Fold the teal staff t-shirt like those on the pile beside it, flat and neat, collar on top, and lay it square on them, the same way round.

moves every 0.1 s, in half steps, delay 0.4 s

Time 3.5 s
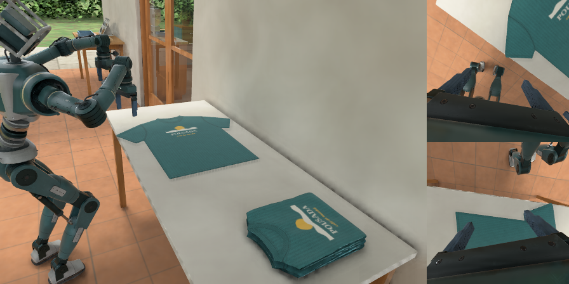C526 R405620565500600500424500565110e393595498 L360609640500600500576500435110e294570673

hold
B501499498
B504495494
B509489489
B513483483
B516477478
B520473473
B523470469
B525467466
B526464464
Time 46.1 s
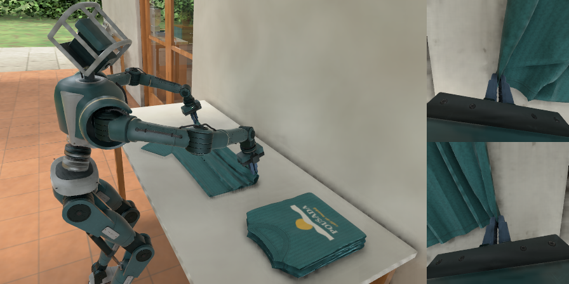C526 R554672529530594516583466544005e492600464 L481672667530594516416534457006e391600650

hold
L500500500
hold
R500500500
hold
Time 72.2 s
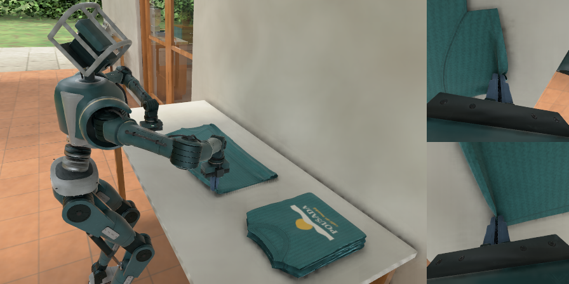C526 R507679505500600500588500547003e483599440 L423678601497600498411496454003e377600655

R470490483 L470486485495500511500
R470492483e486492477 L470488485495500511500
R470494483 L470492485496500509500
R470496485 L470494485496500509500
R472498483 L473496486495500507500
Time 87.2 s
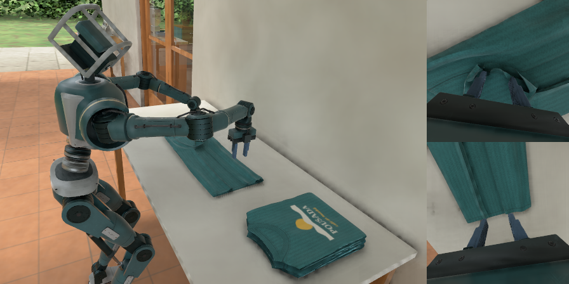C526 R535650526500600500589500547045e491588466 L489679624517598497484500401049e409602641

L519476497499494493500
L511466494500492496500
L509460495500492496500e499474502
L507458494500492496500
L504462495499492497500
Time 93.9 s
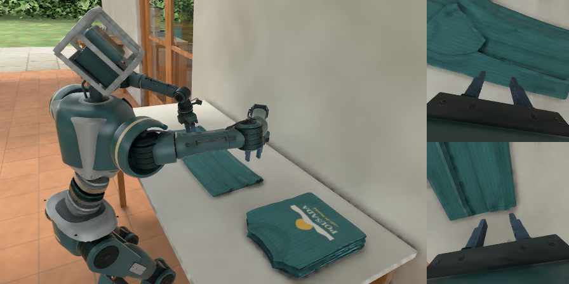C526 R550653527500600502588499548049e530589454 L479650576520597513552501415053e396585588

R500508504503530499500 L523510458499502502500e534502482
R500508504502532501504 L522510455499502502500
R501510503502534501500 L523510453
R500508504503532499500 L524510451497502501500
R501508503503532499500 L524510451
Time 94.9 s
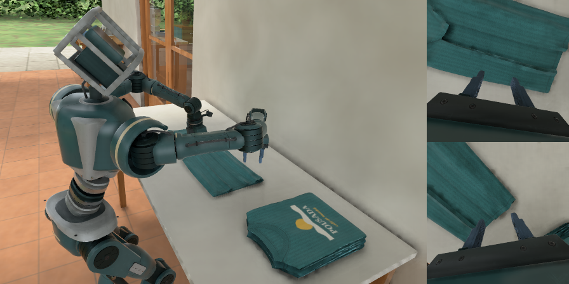C526 R550657528503600505600497493057e530590455 L491656552518598510550500414058e414587579

R498508504501534498500 L523510453497502501500
R499508502500532500500 L525510454
R501508503502530501500e498494504 L522510455499502502500
R503510503503530499500 L522510455499502502500
R501506503503530499505 L521510457
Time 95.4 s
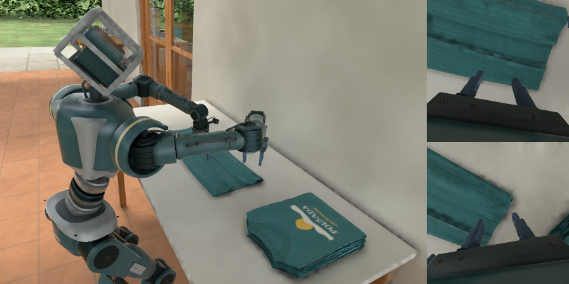C526 R550660529505600506593498463060e530591455 L498658540516598510549500413063e424589571

R501508503503530499503 L520510459
R501508503502528501500 L520508461499500502500
R499508502500526500500 L520508461499502502504
R499506502500524500500 L518508464497502501500
R499506502503524499500 L517508466
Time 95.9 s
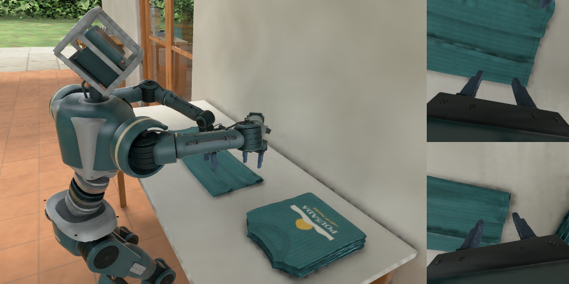C526 R551662530507600506579498438064e530590456 L504661528515599508548500412063e432592562

R501506503503522499505 L516506468499500502500
R502506501500520500503 L515506470
R501506503500518500500 L514506473499502502500
R501506503502518501500 L510506476
R500504500503516499500 L510506478500500500503
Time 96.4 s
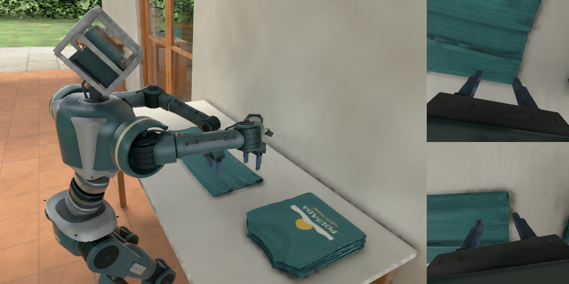C526 R551663531508600505562499421063e529591457 L509663518513599507547500412067e438595553

R500502500501512498500 L510504482500500500500e508500482
R500500500500506500500 L505502489500500500496e503498488
Le499496497
hold
hold
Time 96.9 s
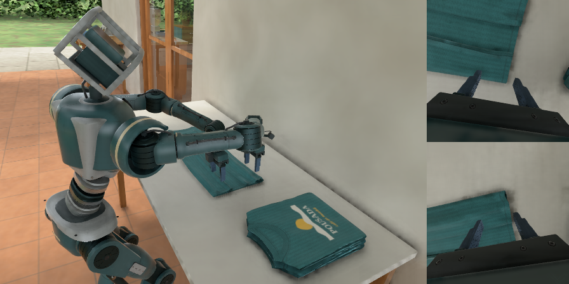C526 R551665531509599505548500412066e529592458 L512665512512599507547500412070e441597546

hold
L502500501
hold
hold
hold
R500506500 L500506500
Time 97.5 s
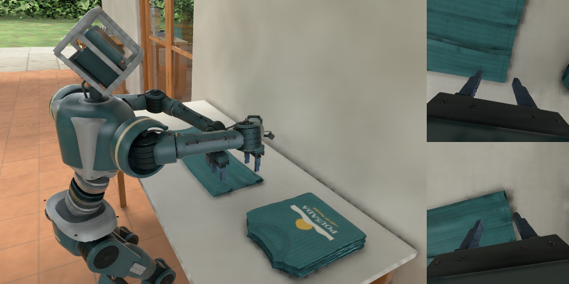C526 R551665531509599505547500412066e529591458 L513665511512599507547500412066e442596544

R502514501 L500512500501500498500
R502522501 L501522498502500496500
R501528498 L501528498502500496500
R501534498502500501500 L503534499504500495500
R503538499 L503536499504500495500
R503538499 L503538499504500495500
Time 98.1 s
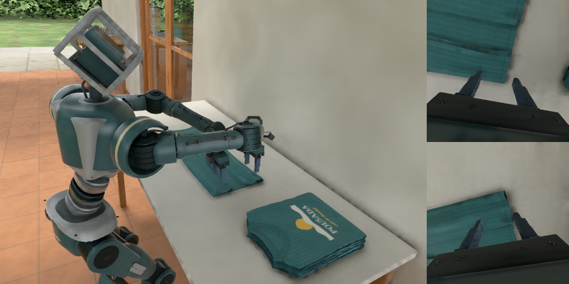C526 R551666531509599505547500412066e529592458 L513666511513599507547500412066e442597544

R502538501502500501500 L503538499504500495500e496532498
R500536500 L503534499505500493500e496536500
R501532498 L501530498e496534500
R501522498 L500522500502498496500e498524499
R500516500 L502516501e496516500
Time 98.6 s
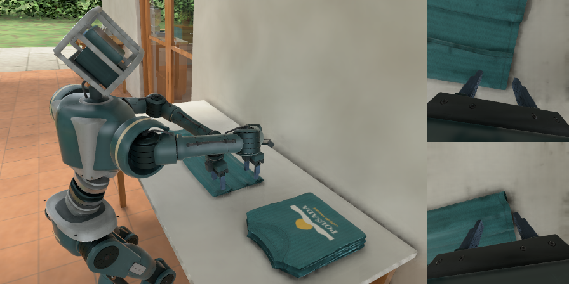C526 R552675531509599506547501412066e529597459 L513675511517598510547501411066e442602543

L502508501501500498500
R500504500
hold
hold
R500502500500500500490 L500504500500500500492
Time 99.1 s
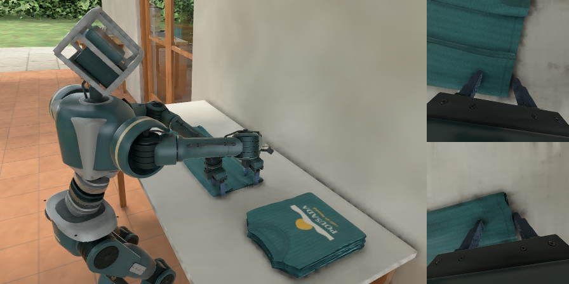C526 R552682530508599506547502412066e529600460 L514682510520597513547502412066e442609543

R500504500500500500490 L500504500500500500484
R500504500500500500490
R503504499500500500490
hold
R501504498498500499503
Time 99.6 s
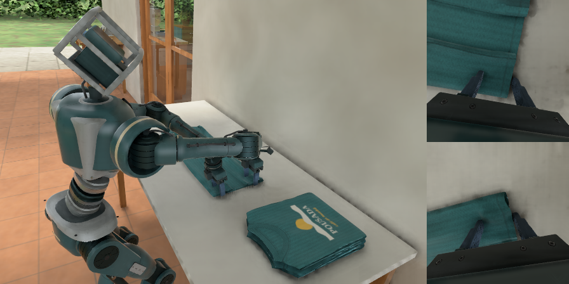C526 R552682530508599507547502412060e529600460 L514682511520597513547502412057e442609542

hold
hold
hold
R501504498500500500490 L501502498498500499490
R501504498499500502490
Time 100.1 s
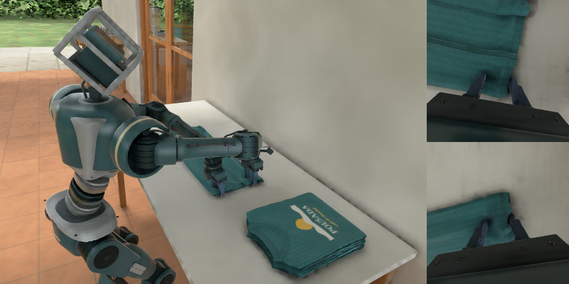C526 R552683531509599507547502412049e529601460 L514682511520597514547503412050e442609542

R501504498499500502490
hold
R501504498498500499503
R501504498498500499493 L501504498500500500490
R500502500498500499490 L501504498500500500490
hold
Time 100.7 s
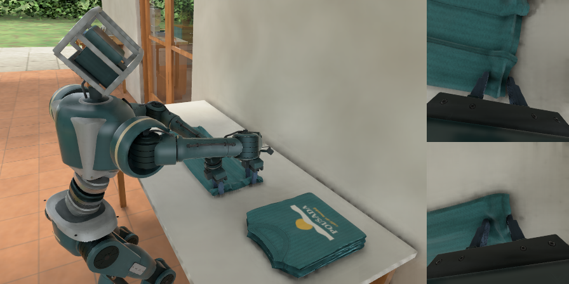C526 R552683530508599507547503412038e529601460 L514682511521597513547502412040e442609543

hold
R501504498500500500490 L499504497497500501491
R501504498500500500490
L501504498
R503504499500500500503 L501504498500502500503
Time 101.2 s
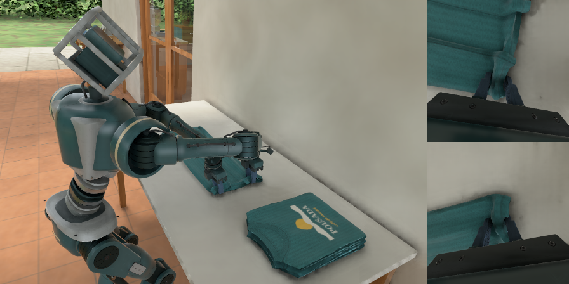C526 R552682531508599507547502412031e529601460 L514682511521597514547503412031e442609542

hold
hold
R501504498498500499490 L500504500498500499490
R501504498498500499490
R500504500500500500490
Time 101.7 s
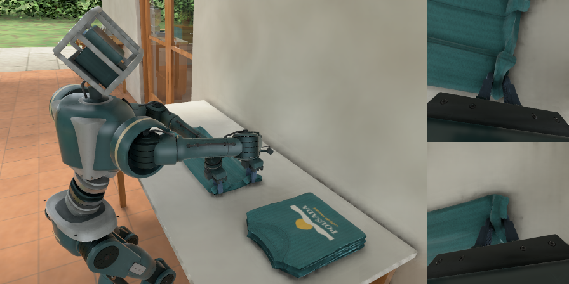C526 R552682530508599507547502412025e529601460 L514682510520597513547502412025e442609542

hold
R501506498500502500503
R501506498498502499494 L501504498500500500492
R501504498498500499492
hold
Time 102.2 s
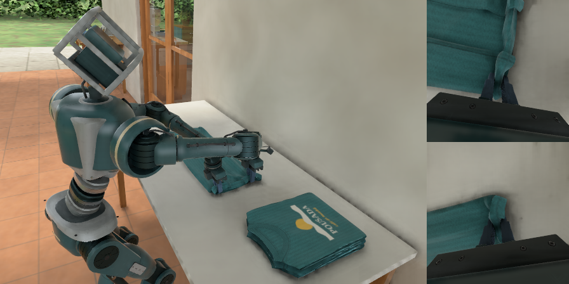C526 R552682531508599507547502412013e529601460 L514682511521597513547502412016e441609543

hold
R503504499499500502495 L501504498499500502495
R503504499499500502495 L500504500499500502495
R501504498498500499495
hold
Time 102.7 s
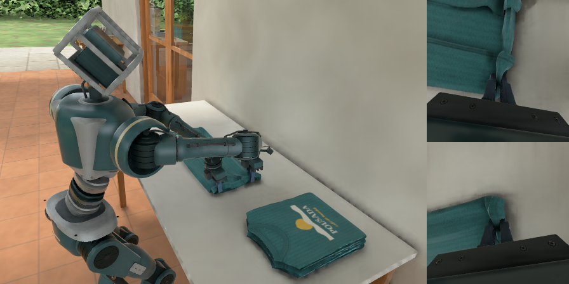C526 R552682531509599507547502412010e529600460 L514682510521597513547502412010e442609543

hold
hold
hold
hold
R501496498 L499496497
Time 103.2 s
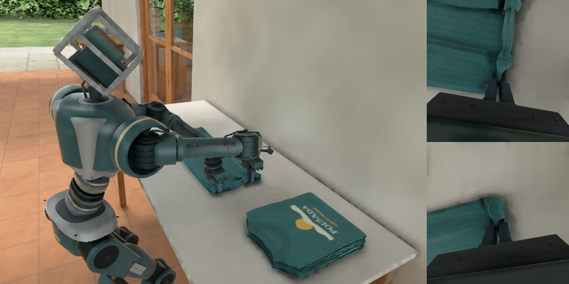C526 R552682530509599507547502412007e529601460 L514682510520597513547502412007e442609542

R501488498 L498488499498500499500
R500478500 L498478499
R499468502 L499472502
R499462502498500499500 L500464500
R499460502 L497460501498500499500
R498456504498500499500 L497458503
R498452504 L496454505
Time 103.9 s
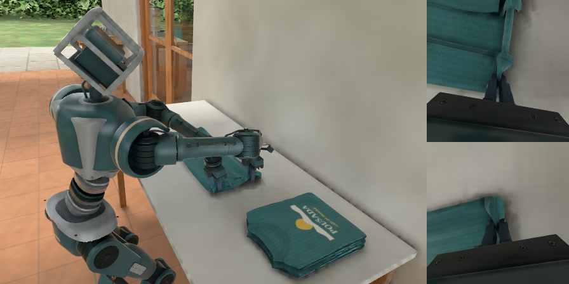C526 R552679530508599506547502412007e529599459 L513679510521597513547502412007e441608544

R498450504498500499500 L496452505498502499500
R498450504 L496450505e495466515
R497448507e497470503 L495450507
R494448508 L494448508
R493448512 L493448512
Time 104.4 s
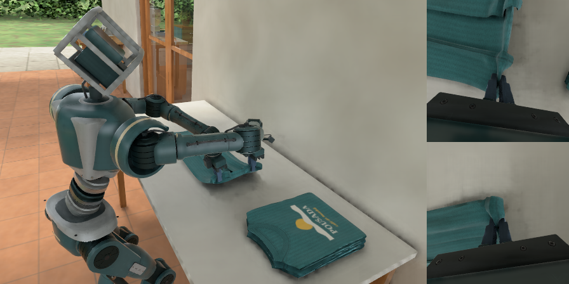C526 R551668531509599505547501412007e529594458 L513667511521597512547500412007e441603547

R493452512 L492452514
R492452514 L492454514
R492454514 L492454514
R492456514 L490456513
R492460514 L490460513
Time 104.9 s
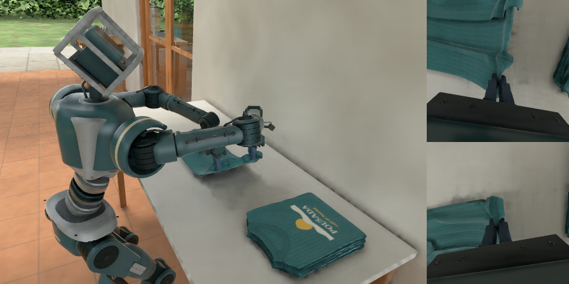C526 R550654534509599505547500412007e529587459 L511654513522597511546500411007e439594551

R492466514 L492466514
R493470512 L493470512
R493476510 L493476510
R494482508 L496482509
R498490504 L498488505
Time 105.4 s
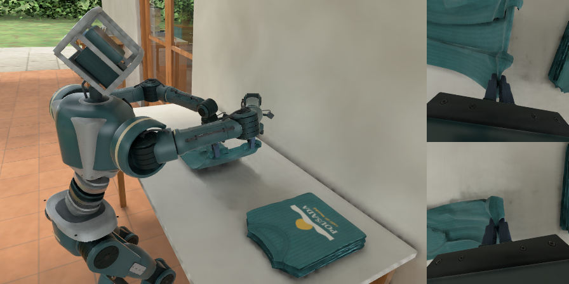C526 R548642537509599505547500412007e527582462 L509642517522597511546500411007e436588555

L499496502
hold
R500500500
hold
hold
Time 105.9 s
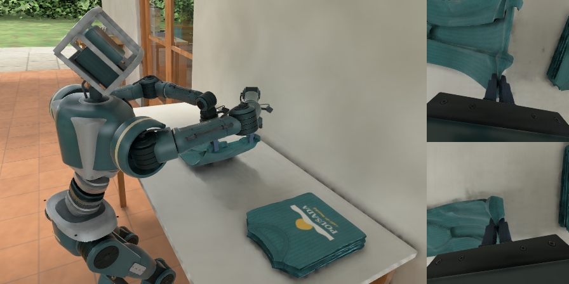C526 R547638540509599505547500412007e526580464 L507637519521597511546500411007e435586557

hold
B500501500
B501503500
B503507500
B504511500
B505514500
B506517500
B508521500
B509525500
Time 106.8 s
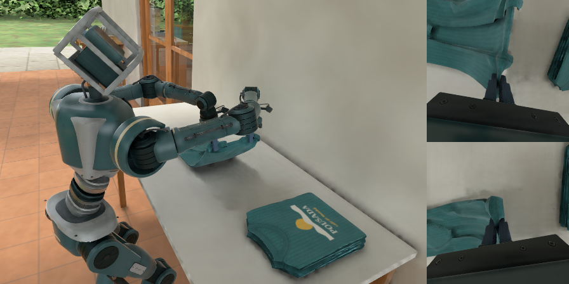C526 R546638541509599505547500412007e525580465 L507637520521597511546500411007e434586558

B510527500
B511530500
B512532500
B512534500
B513536500
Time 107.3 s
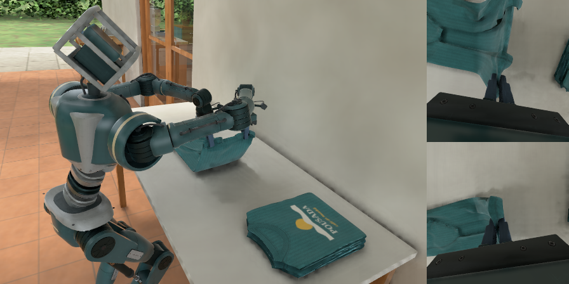C526 R541638550509599505547500412007e520580475 L502637530521597511546500411007e429586567

B514537500
B514538500
B514539500
B515540500
B515540500
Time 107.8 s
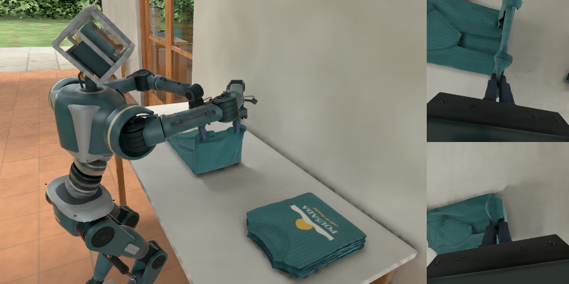C526 R533638566509599505547500412007e512580491 L493637546521597511546500411007e421586584

B514539500
B514539500
B514538500
B513536500
B512534500
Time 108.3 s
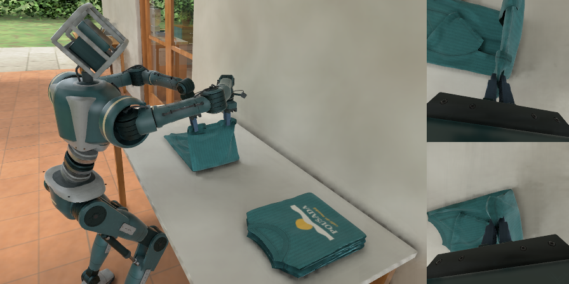C526 R522638586509599505547500412007e501580511 L483637566521597511546500411007e410586603

B512532500
B511530500
B510527500
B509524500
B508521500
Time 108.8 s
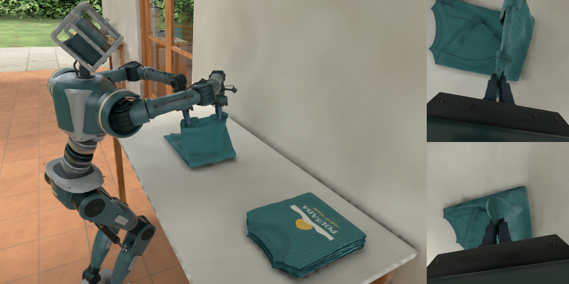C526 R513638605509599505547500412007e492580529 L473637584521597511546500411007e401586622

B506518500
B505514500
B504511500
B503507500
hold
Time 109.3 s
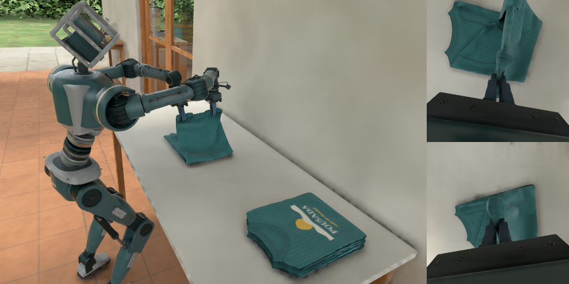C526 R506638618509599505547500412007e485580542 L467637598521597511546500411007e394586635

hold
hold
hold
hold
hold
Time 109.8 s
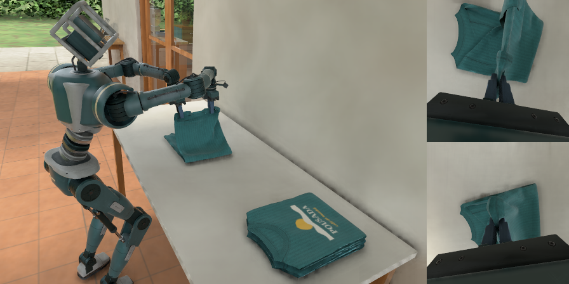C526 R503638623509599505547500412007e482580547 L464637603522597511546500411007e391586640

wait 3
R498504504498500499500 L498504504498500499500
R494510508497500497500 L494510508
R492516514498502495500 L492514514496502498500
R490518518496502494500 L491518516495502498500
R489522519494500493500 L489522519493502497500
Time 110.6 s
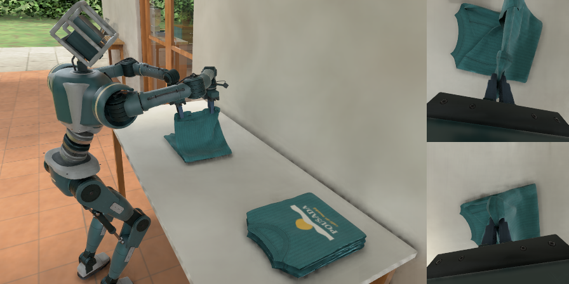C526 R503638623509599505547500412007e482580547 L464637602521597511546500411007e391586640

R486524522494500493500 L487524520493502495500
R486528522495502491500 L488526523493502495500
R486528522495502491500 L488530523493502497500
R485532524495502491500 L487532525491502496500
R484534526493502490500 L485534524491502496500
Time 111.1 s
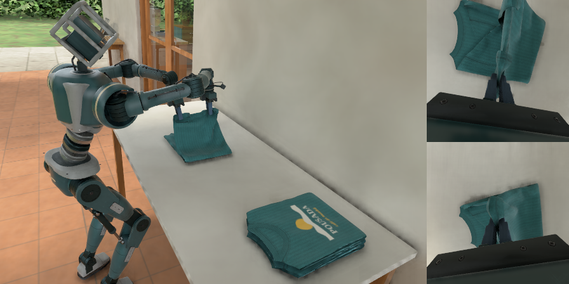C526 R501642626513599502546495411007e481581552 L462641606523597507545495411007e388589645

R484536526493502490500 L487536525492502494500
R485538524491502490500 L487536525490502493500
R486540522492502488500 L487538525489502495500
R486538522492502488500 L490538524489504495500e470526524
R487538520492502488500 L490538522490504493500e468524523
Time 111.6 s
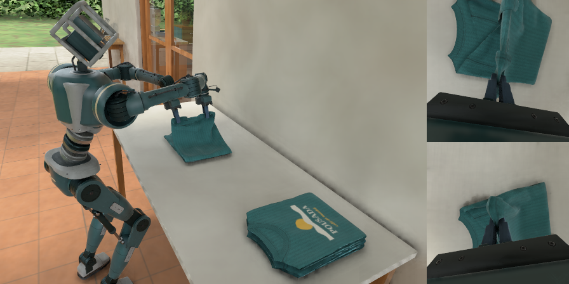C526 R497650633521598496544487411007e477584561 L458650612527596500543487411007e381596654

R487538519491504490500 L489538519488502493500
R488538517491504490500 L489538519489502495500
R490538518493502490500 L492536518489504495500
R489536515493502490500 L493534516492504494500
R491532511493502490500 L494532515492502494500
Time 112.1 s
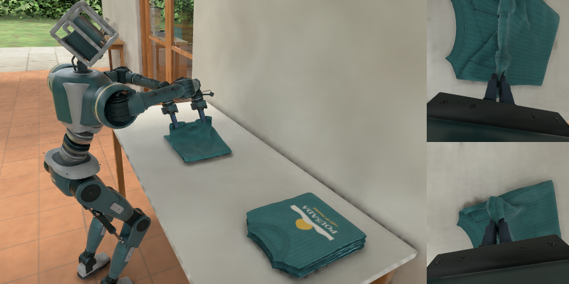C526 R494660639530595489541476412007e469590573 L455660618532594490540477411007e373603661

R493528510495502491500 L495528511493502497500
R494526508496502494500 L496524509493502497500
R495522507496502494500 L497520507495500498500
R496516505 L496518505495500498500
R497508503499500497500
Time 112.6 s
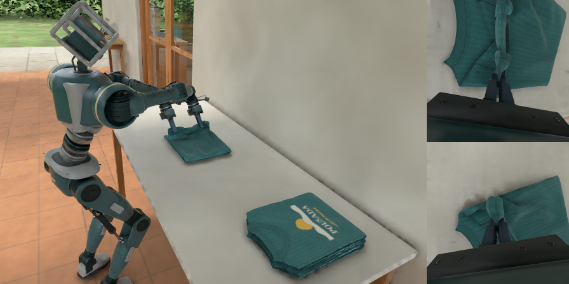C526 R491669643538590481536467413007e460598582 L453669623536591481536467413007e365611665

hold
R500500500
hold
hold
hold
